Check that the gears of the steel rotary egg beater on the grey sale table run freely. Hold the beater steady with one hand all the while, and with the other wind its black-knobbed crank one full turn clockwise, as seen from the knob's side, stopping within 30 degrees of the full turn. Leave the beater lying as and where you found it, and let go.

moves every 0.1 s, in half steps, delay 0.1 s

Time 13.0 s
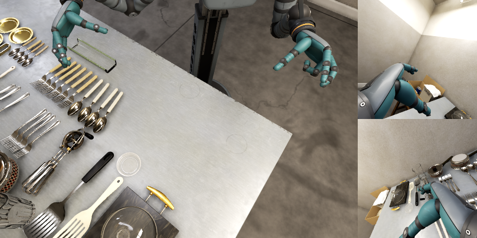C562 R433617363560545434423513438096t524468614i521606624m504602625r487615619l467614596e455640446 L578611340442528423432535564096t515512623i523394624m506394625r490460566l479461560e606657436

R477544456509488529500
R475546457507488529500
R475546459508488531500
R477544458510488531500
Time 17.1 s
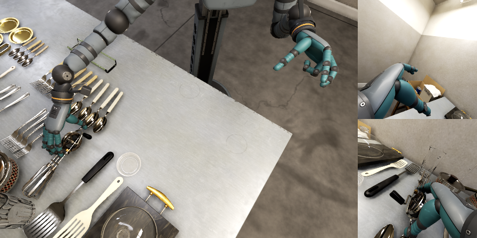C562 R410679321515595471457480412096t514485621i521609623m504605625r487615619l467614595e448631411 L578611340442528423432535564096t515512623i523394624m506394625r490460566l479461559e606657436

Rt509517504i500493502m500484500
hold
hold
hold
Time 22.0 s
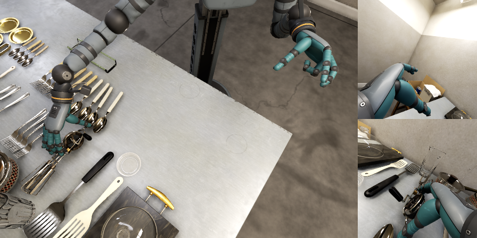C562 R410679321515595471457480412096t525472616i520607623m504602626r487615619l467615595e448631411 L578611340442528423432535564096t515512623i523394624m506394625r490460566l479461559e606657436

Ri500501500m499503499
Rt499497498i500499501m500495500
Rt500497498i500497501m500492500
Rt499498499m501494501
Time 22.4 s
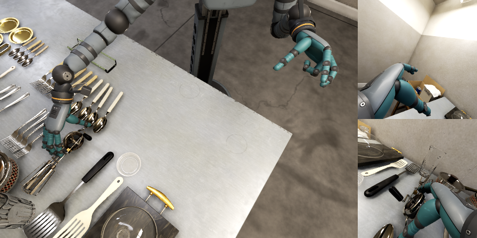C562 R410679321515595471457480412096t524472616i520609623m503607625r487615619l467615595e448631411 L578611340442528423432535564096t515512623i523394624m506394625r490460566l479461559e606657436

Rt498499499i500500499m501494501
Ri501499500m501494501
Rt499499499m500494501
Ri500499501
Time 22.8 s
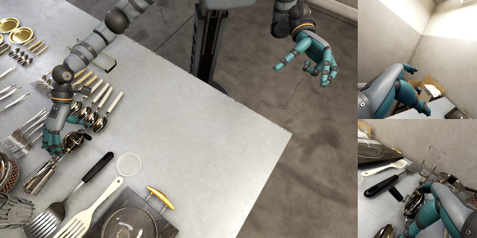C562 R410679321515595471457480412096t522470615i520607623m504600626r487615619l467615595e448631411 L578611340442528423432535564096t515512623i523394624m506394625r490460566l479461559e606657436

Ri500496502m499499501
Ri500495502m498501500
R502500502502504498500i500496502m498504500
R502498502502510496500i500499500m498505499
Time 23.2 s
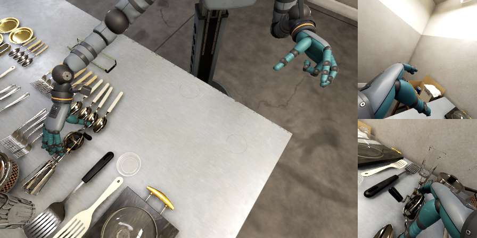C562 R410679321515595471457480412096t522470615i520604624m504599627r487615619l467615595e448631412 L578611340442528423432535564096t515512623i523394624m506394625r490460566l479461559e606657436

Ri501502499m498506498
R500500502i501506498
Ri501508497m499501499
Ri500505498m500497500
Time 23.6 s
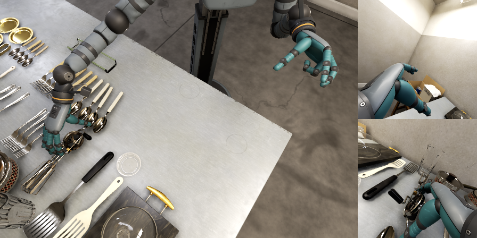C562 R410679321515594471453481414096t522470615i520606624m502605625r487615619l467615595e448631412 L578611340442528423432535564096t515512623i523394624m506394625r490460566l479461559e606657436

Ri501496501m502501500
Rt499507504i502498501
Rt499511506i503487504m501494500
Rt499514507i503487504m500487501
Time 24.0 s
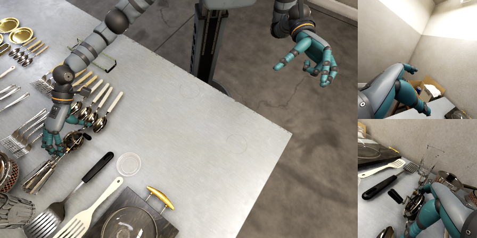C562 R410679321515594471452481414096t522471615i521605625m504605625r487615619l467615595e448631411 L578611340442528424432535564096t515512623i523394624m506394625r490460566l479461559e606657436

Rt500519508i503486504m499487501
Rt500525508i503486503m498487500
Rt500525508m497487500
Rt499525508
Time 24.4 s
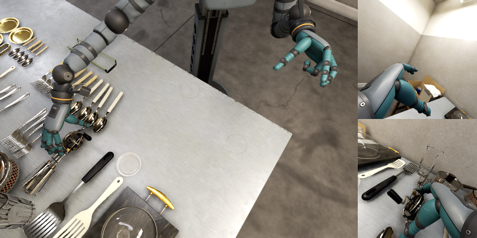C562 R410678321515594471452481414096t522475618i523602625m505598626r487615619l467615595e448631411 L578611340442528423432535564096t515512623i523394624m506394625r490460566l479461559e606657436

Rt497522507i502485504m497486500
hold
hold
R502500504
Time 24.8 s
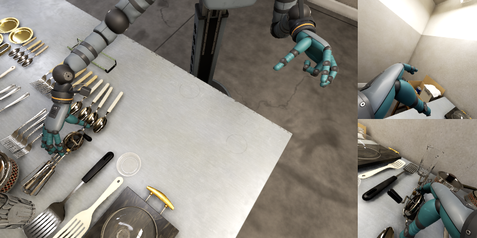C562 R410678321515594470453481414096t522476618i523603625m504598626r487615619l467615595e448631411 L578611340442528423432535564096t515512623i523394624m506394625r490460566l479461559e606657436

R502494504
R503486506
R505478509
R507476511
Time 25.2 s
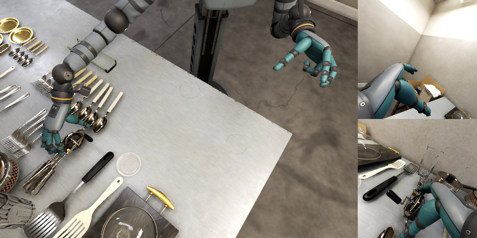C562 R410677321516594471453482414096t522477619i525601626m502598626r487615619l467615595e447630414 L578611340442528423432535564096t515512623i523394624m506394625r490460566l479461559e606657436

R507480511t502520507i500491502
Rt503510503i500497501m500493500
R502494502t506504501i500495501m499496500
Ri500492501m499494499
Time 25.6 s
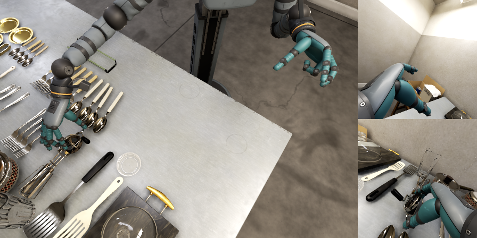C562 R411674323515595471452481414077t522496626i526589629m501585626r486615619l467615595e447630416 L578611340442528423432535564096t515512623i523394624m506394625r490460566l479461559e606657436

Rt503501500m499494499
Rt499499500i501496500
Rt502503500i501494500
Rt500502500i501500500m500501500r500498501
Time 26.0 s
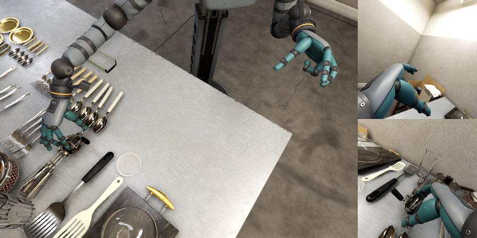C562 R411673322515594471453481414068t526497626i526582629m500579625r486616619l467615595e447630416 L578611340442528423432535564096t515512623i523394624m506394625r490460566l479461559e606657436

Rt497498500i500513499m501508501r500478504l501493505
Rt491492499i499523497m503518502r502440490l505464512
Rt491490498i497522496m503522501r504429460l510433494
Rt492493498i497516496m502519499r503453449l510435462
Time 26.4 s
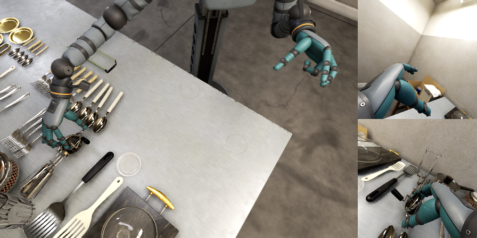C562 R411673323515595471453481414078t523495625i526589629m501587626r487588622l469603603e447630416 L578611340442528423432535564096t515512623i523394624m506394625r490460566l479461559e606657436

Ri498509497m504511498r502484461l505465456
Rm503505499l501492470
Rl501500493
Rr500500496l501500496
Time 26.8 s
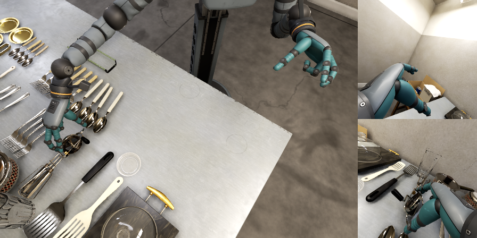C562 R411673323515594471452481414096t515488623i523604625m505606625r490540570l478539564e447630416 L578611340442528423432535564096t515512623i523394624m506394625r490460566l479461559e606657436

R502498500502504496500r500500498
R500496498504506496500r500500498l500500498
R500496500r500500499l500500499
hold
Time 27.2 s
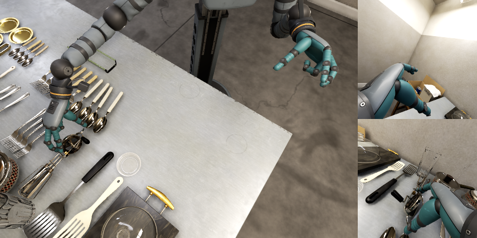C562 R411673322517595472450483415096t515488623i523603625m506606625r490540567l479539560e447630415 L578611340442528423432535564096t515512623i523394624m506394625r490460566l479461559e606657436

hold
R500496500502504498500
R500496496503508494500
R499494492505510491500
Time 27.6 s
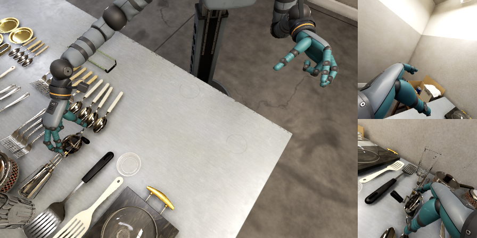C562 R411673322517595473449485416096t515488623i523603625m506606625r490540566l479539560e447629414 L578611340442528423432535564096t515512623i523394624m506394625r490460566l479461559e606657436

R499494490507512489500
R497494490507514487500
R497496490507514487500
R501502492505512491500
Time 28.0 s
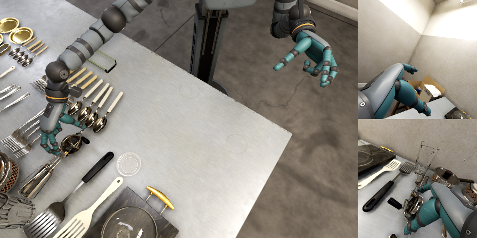C562 R410672319524594475439495421096t515488623i523603625m506606625r490540566l479539560e447626407 L578611340442528423432535564096t515512623i523394624m506394625r490460566l479461559e606657436

R507510493503510494500
R512518497504506496500
R512518499
R508514501
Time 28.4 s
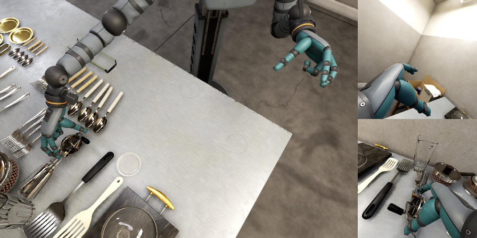C562 R411675317527594477434500425096t515488623i523603625m506606625r490540566l479539560e449626404 L578611340442528423432535564096t515512623i523394624m506394625r490460566l479461559e606657436

hold
hold
R504504504t500501500i501501500m500498500
R507504505t500506501i501500500m500493500
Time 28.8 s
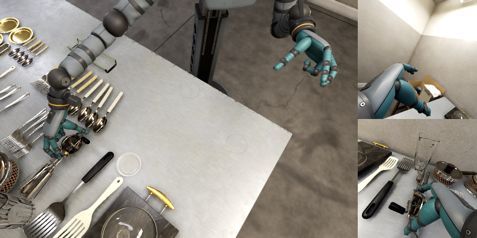C562 R411676317526594476434499425096t515488623i523604625m506606625r490540566l479539560e449627404 L578611340442528423432535564096t515512623i523394624m506394625r490460566l479461559e606657436

R507504505t500511501m500487500
R507502507t500508501i501500500
Rt499506502i500496502m499497501
Rt500516502i500490503m499494501r500500498l500500498
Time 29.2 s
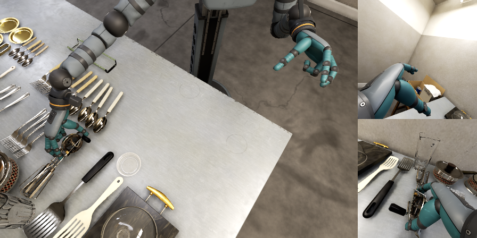C562 R412677317526594476434499425091t516496624i523604625m507599625r490540566l479539560e449628405 L578611340442528423432535564096t515512623i523394624m506394625r490460566l479461559e606657436

R502500504t500529502i499484504m499487501r500500497
Rt500533500i500483503m499484500r500500497l501500497
Rt499527498i500485502m499484499r500500497
Rm499484499r500500497l501501497
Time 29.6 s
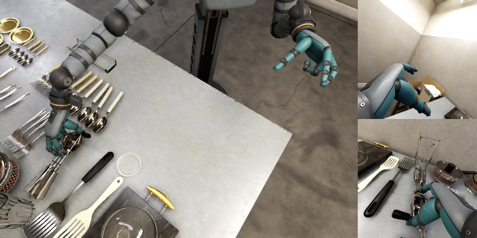C562 R412677317526594476434499425078t517505626i523598627m507597626r490540564l479539558e449628405 L578611340442528423432535564096t515512623i523394624m506394625r490460566l479461559e606657436

Rt499526497i500486501m499483499r500500497
Rt498525498r500500497l500500498
R502498504r500500497l500500498
R502494504t498523499i500489502m499485500l500500498
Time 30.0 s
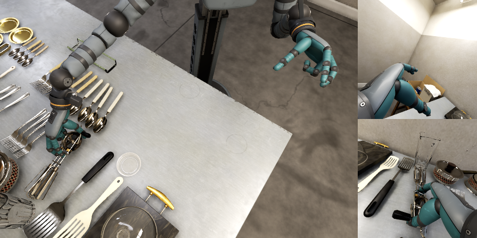C562 R412677317526594476434500425074t517506625i523595627m507596625r490540560l479540554e449628405 L578611340442528423432535564096t515512623i523394624m506394625r490460566l479461559e606657436

R503490506t498521499i500490502m500486500r500501498l500501498
R505482507t499519499i500491501m500487499l500501498
R507474509m500487499r500501499
R507470511t500522498i500488500m499484499r500501499l500501499
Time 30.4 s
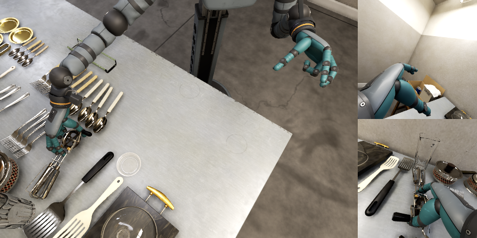C562 R413675318526594477434500425067t516511625i523592627m507593625r490540558l478541552e449628406 L578611340442528423432535564096t515512623i523394624m506394625r490460566l479461559e606657436

R507472511t500514497i500490498
R505482507t500507498r499501499
Rt499502499i500497499m500493499r499501499
Rt499500499i500500499m501495499
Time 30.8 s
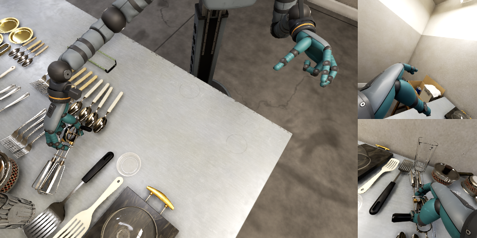C562 R414671320526594477434500425051t517519624i523583626m506586626r490541557l478542551e447627409 L578611340442528423432535564096t515512623i523394624m506394625r490460566l479461559e606657436

Rt499498500i501502500m501497500r500501500
R502496504498502498500t499497500i501503500m501499500r500501501l501499501
R500496500493506493500t499497500r500500503l501499503
R498498498486512485500t499497500m500500499r500499504l501499504
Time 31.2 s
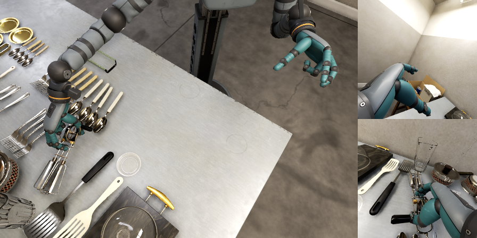C562 R414671320528593476433500426055t516515624i524585626m506585626r490542557l478541552e447628410 L578611340442528423432535564096t515512623i523394624m506394625r490460566l479461559e606657436

R496498496484516480500t499497500r500499504l500499504
R494500499484516480500r500499503
R498500498486512485500i500501500r500499503l500499502
R500502500491510489500l501499502
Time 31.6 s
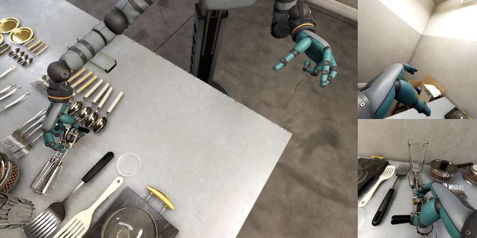C562 R413672318538584461425503434059t515512624i524586626m506586625r490541562l478540556e449630410 L578611340442528423432535564096t515512623i523394624m506394625r490460566l479461559e606657436

R500506496491508491500t500499500r500500502
R500512496491508491500
R500510496493506493500r500500501l500500501
R500506500495504495500
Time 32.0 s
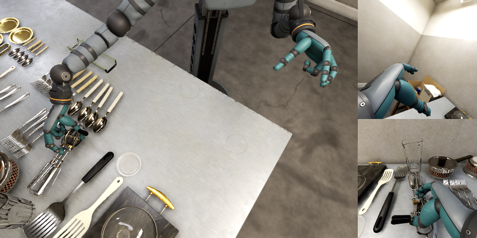C562 R412674316541579454422504438060t515511624i524587626m506586625r490541564l479539558e450632408 L578611340442528423432535564096t515512623i523394624m506394625r490460566l479461559e606657436

R500504500496504496500
R500504500498504498500
R502502500498502498500
Rr500500501
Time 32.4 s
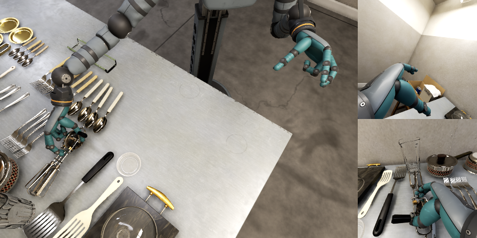C562 R412675315542577451420505440060t515511624i524587626m506586625r490540564l479539558e451632408 L578611340442528423432535564096t515512623i523394624m506394625r490460566l479461559e606657436

R502498504
hold
Rt506490500i497507500m500508500
Rt511487501i497500501m501513500
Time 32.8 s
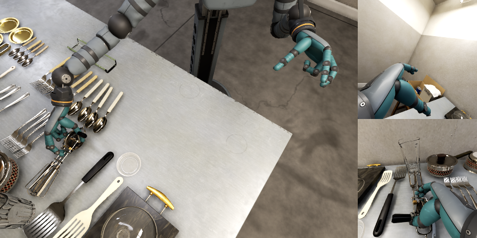C562 R412675315542576451420505440061t515511624i524587626m506586625r490540565l479539559e451632407 L578611340442528423432535564096t515512623i523394624m506394625r490460566l479461559e606657436

Rt511482499i497500501m501513500
Rt508481497i499500501m500513499
Rt506480494i500503500m499513498
Rt503481493i500504500m498511498
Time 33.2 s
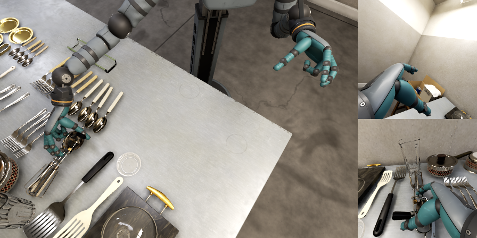C562 R412675315542576450420505440093t527488623i521590627m507601625r490540565l479539559e451632407 L578611340442528423432535564096t515512623i523394624m506394625r490460566l479461559e606657436

Rt496483492i500504500m497505500
Rt493488494m498495502
Rt493492495i500504500m498492502
Rt496495497i500505499
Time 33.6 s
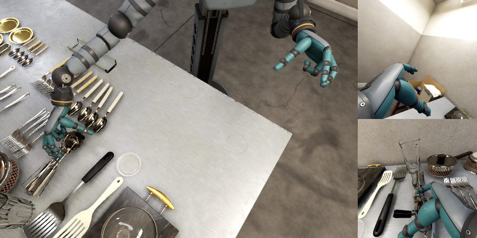C562 R412675315542576450420504440096t524473617i521595627m506606625r490540565l479539559e451632407 L578611340442528423432535564096t515512623i523394624m506394625r490460566l479461559e606657436

Ri500506499
Ri500506498
hold
hold
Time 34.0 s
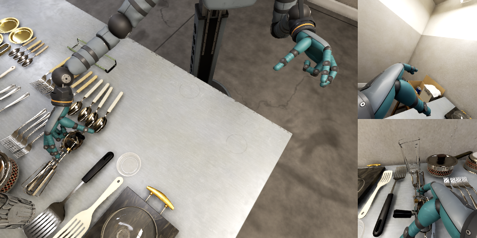C562 R412675315542576451420504440096t522469615i521602625m505601625r490540565l479539559e451632407 L578611340442528423432535564096t515512623i523394624m506394625r490460566l479461559e606657436

R499492506500498502500i500500501
R497486508501492506500i500498501
R497488510499488510500i500500501
R499496510500484514500
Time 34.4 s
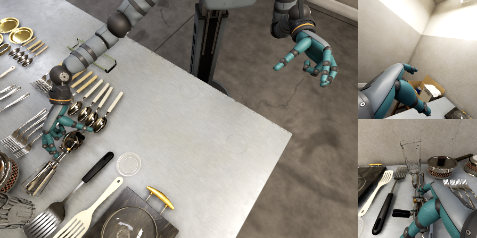C562 R411674316541578452423502437096t522469615i521602625m504601625r490540565l479539559e451631408 L578611340442528423432535564096t515512623i523394624m506394625r490460566l479461559e606657436

R499500510500482514500
R499502510500480514500i500501500
R499502510500480516500t500499499i500498501
R499500510500482516500i500499500
